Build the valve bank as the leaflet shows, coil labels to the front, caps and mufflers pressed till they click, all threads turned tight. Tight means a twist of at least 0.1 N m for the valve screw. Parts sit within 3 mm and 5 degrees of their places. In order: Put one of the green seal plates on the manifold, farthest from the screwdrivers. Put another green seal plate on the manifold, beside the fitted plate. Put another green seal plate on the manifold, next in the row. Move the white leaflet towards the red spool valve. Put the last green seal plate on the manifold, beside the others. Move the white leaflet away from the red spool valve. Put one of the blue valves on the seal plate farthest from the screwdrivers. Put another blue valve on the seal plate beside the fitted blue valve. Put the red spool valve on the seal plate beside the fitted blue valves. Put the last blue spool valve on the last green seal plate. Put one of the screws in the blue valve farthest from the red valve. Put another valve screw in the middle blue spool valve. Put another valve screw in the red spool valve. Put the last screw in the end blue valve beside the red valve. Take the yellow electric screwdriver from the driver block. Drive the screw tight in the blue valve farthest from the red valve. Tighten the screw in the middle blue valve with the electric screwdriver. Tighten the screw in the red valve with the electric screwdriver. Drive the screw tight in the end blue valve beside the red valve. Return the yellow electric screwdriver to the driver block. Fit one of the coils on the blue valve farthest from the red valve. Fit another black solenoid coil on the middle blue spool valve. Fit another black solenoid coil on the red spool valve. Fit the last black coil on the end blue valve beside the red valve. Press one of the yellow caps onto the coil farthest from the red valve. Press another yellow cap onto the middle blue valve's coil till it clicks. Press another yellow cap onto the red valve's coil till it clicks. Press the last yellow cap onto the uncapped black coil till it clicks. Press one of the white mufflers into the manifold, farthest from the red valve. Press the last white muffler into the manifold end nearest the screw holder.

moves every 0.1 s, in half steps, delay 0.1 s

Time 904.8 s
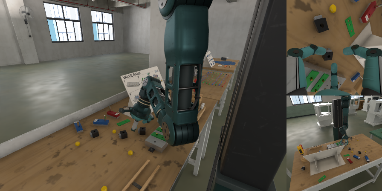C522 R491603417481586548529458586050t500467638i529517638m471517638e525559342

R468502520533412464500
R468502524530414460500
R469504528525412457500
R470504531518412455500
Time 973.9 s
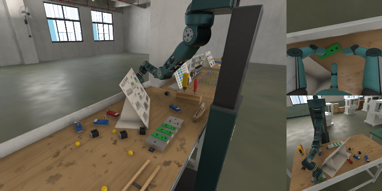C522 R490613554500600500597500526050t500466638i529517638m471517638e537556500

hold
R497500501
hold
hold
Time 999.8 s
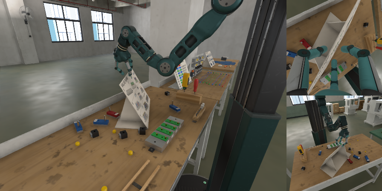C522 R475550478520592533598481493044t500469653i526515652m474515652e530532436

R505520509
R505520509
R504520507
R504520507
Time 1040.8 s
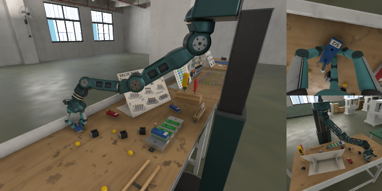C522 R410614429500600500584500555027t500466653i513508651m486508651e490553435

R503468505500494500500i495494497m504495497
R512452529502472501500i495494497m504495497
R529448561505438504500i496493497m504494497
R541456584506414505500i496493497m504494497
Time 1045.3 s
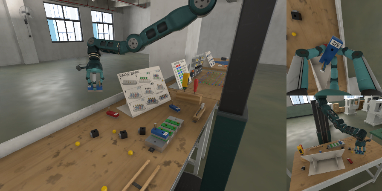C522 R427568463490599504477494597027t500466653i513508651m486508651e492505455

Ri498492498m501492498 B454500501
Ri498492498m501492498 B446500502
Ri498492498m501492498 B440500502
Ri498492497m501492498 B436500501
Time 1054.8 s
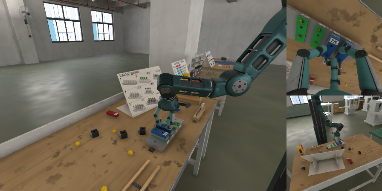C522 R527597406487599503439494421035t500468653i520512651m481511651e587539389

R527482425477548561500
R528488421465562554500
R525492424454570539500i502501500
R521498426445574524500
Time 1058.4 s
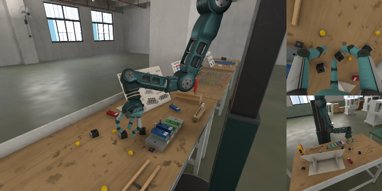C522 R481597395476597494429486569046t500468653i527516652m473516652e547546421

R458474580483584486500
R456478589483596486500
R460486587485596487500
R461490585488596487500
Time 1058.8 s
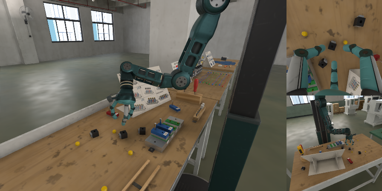C522 R472592412483598496482501598057t500463653i532518652m468518653e545546426

R459494588489598488500
R456498591492598488500
R455500593493598489500
R454502594495598490500
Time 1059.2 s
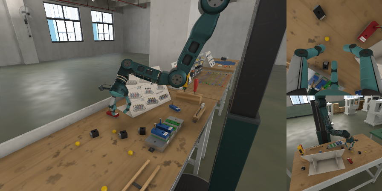C522 R464591431491600497552507585057t500463653i532518652m468519653e542545431

R455506593498598490500
R455512593499598489500
R456518591501594490500
R466528571504570493500
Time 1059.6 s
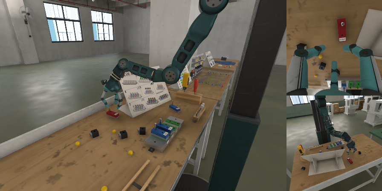C522 R454592451498600498596503528057t500463653i532518652m468519653e536542436

R478534544505544497500
R490530521504522498500
R498522506
R501512498
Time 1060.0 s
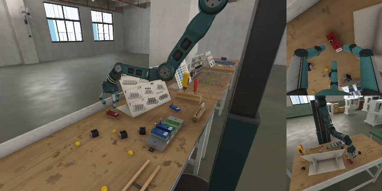C522 R450599460501600499600499498057t500463653i532518652m468519653e530539438

hold
hold
hold
hold
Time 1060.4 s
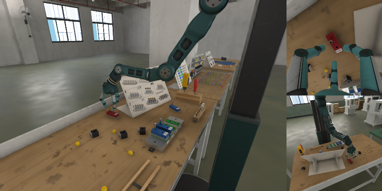C522 R450600460500600500600500499057t500463653i532518652m468519653e530539438

R496512502
R493526502500502500500
R493534502
R497538500
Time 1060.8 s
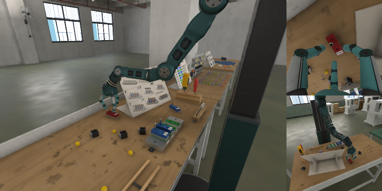C522 R449603460501600500600499498057t500463653i532518652m468519653e529538439

R500538500
R500536500
R500528500
R502520501
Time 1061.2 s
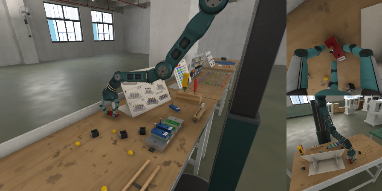C522 R449611460501600500600499498057t500463653i532518652m468519653e527537439

R500510500
hold
hold
R500500500
hold
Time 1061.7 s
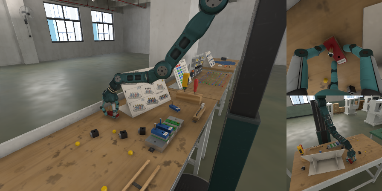C522 R449613460500600500600500498057t500463653i532518652m468519653e526536439

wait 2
Rt500506500i496497500m504497500
hold
Rt500506500i496497500m504497500
Rt500506500i496497500m504497500
Rt500506500i496498500m504497500
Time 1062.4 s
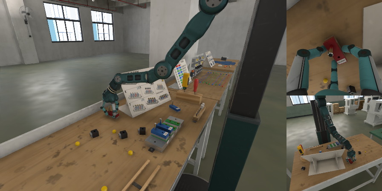C522 R449613460500600500600500498047t500469653i528516652m472516652e526536439

Rt500501500i496497500m504497500
Ri500500499m504497500
Rm505497500
Rm505497500
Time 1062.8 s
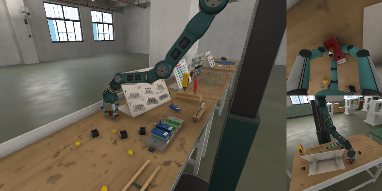C522 R449613460500600500600500498041t500472653i526515653m475514653e526536439

Rm505497499
Rt500505499i495497499m505497498
Rt500508497i491495497m508495496
Rt500510496i488493496m510494495
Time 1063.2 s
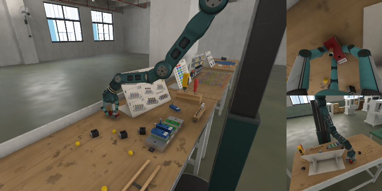C522 R449613460500600500600500498038t500473653i527516652m479512653e526536439

hold
hold
hold
R500476500
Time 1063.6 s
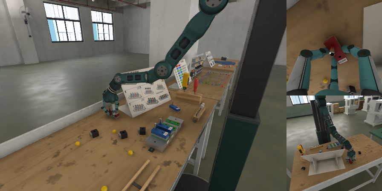C522 R449613460500600500600500498032t500478651i527516652m482510651e526536439

R502450494502498501500
R516422475502494501500t500502500i490494497m504497498
R534408450500490500500t500502499m505497497
R550412432498488499500t500503499i488493496m506496497
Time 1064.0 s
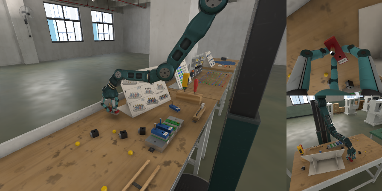C522 R450604458500600501600500500032t500479651i528516653m483510651e531539437

R565428427498486499500t500504498i487492495m508496496
R586444439498490499500t500505498i486492495
R603460462
R616478496500506497500
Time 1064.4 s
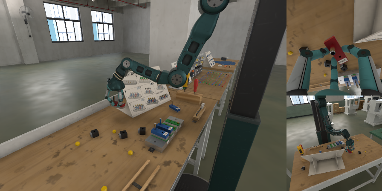C522 R464588444499600500600501508032t500479650i528516653m483510650e545546431

R614496524500514497500
R589514531500514497500
R557524525500512497500
R526518512
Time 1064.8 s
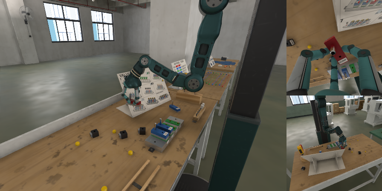C522 R486586447499600500600501501031t500479650i528516653m483510650e564549427

R507508504
R500502500500500500500
hold
hold
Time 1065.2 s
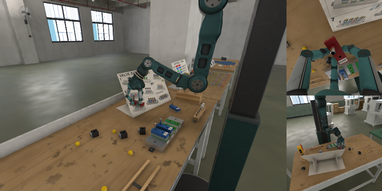C522 R490588448500600500600500498031t500480650i528516653m483510650e567549426

R500498500
B494500500
B482500500
B469500500
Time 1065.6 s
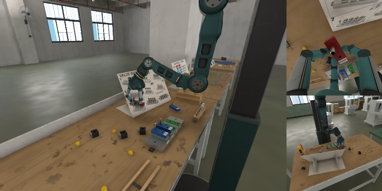C522 R490588448500600500600500498031t500480650i528516653m483510650e568549425

B458500500
B449500500
B442500500
B437500500
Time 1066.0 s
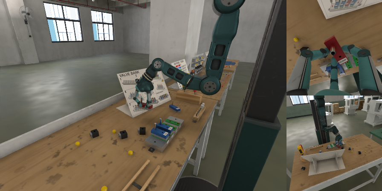C522 R504588439500600500600500498031t500480650i528516653m483510650e582549416

B435500500
B437500500
B441500500
B447500500
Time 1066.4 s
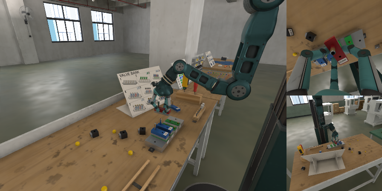C522 R528588424500600500600500498031t500480650i528516653m483510650e605549402

B456500500
B466500500
B479500500
B491500500
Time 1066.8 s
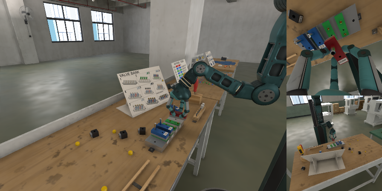C522 R545588413499600500600501498031t500480650i528516653m483510650e622549391

hold
hold
hold
hold
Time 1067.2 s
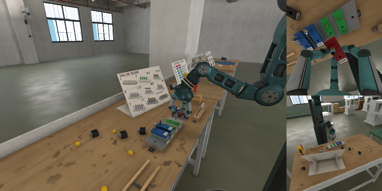C522 R546588413500600500600500498031t500480650i528516653m483510650e624549390

hold
hold
hold
hold
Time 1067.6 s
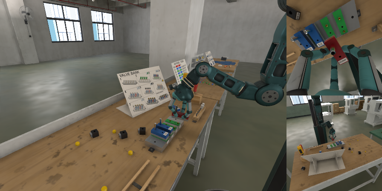C522 R547588412500600500600500498031t500480650i528516653m483510650e623549390

R482496509501504498500
R467496517503506500500
R450516525504510501500
R440542530507512501500
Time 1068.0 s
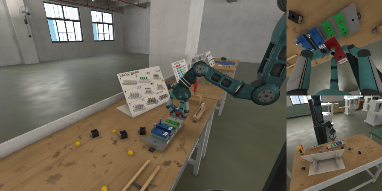C522 R543588414500600501600500496031t500480650i528516653m483510650e620549391

R452552522506508500500
R478550510503504500500
R495536503
R503520500
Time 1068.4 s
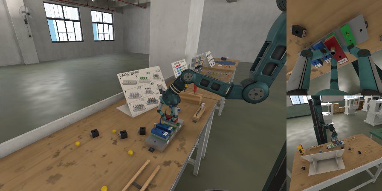C522 R533598419501600504599500490031t500480650i528516653m483510650e613548394

R503508500
hold
hold
hold
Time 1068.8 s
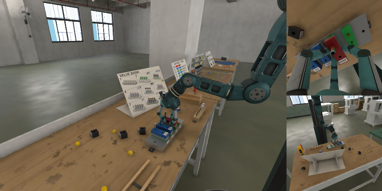C522 R534601419500600504599500490031t500480650i528516653m483510650e613548393

hold
R501498498
hold
hold
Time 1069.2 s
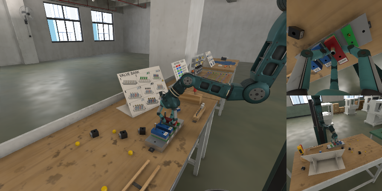C522 R533601419500600504599500490031t500480650i528516653m483510650e613548393

hold
hold
R502500501
R504502501
